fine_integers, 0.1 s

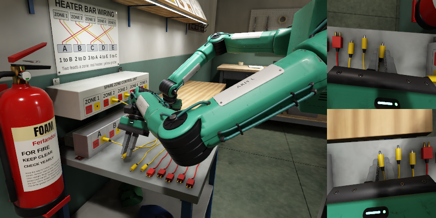R 639 -242 31, 5 -50 -87, -99 -11 0, 13. L 644 225 42, 6 49 -87, 99 -12 1, 13. Base. Camera 272 812 424, 35 -89 -30, -93 -38 3
63872,-24236,3051,20390,-18275,5427,1254,64373,22513,4245,-20515,-18272,-5521,1254,0,0,0

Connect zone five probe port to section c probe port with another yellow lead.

64567,-23879,5258,21935,-16798,6001,0,65276,20976,7353,-22077,-16747,-5922,17,-11,-1,-1
